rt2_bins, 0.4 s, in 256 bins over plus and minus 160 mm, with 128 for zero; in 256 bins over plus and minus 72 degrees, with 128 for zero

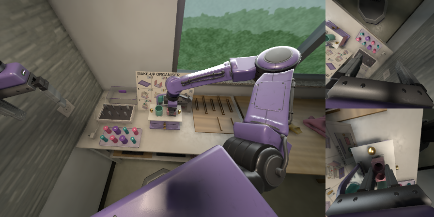R 439 -248 169, 0 0 -100, -88 48 0, 30. L 437 208 469, 0 0 -100, 0 100 0, 94. Base. Head -26 54. Camera 116 -32 727, 52 -25 -81, -43 -90 0

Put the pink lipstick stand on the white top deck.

0 128 128 125 128 128 128 200 128 128 128 128 128 128 0 128 128 128 128 128
